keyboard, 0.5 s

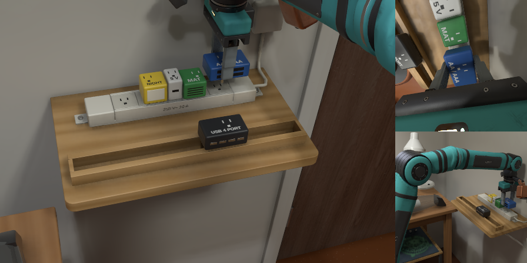R 71 538 764, 0 100 0, -29 0 96, 49. Camera 621, 3 68 73, 100 -5 0

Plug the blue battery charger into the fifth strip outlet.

> a1 f6 s1 x10
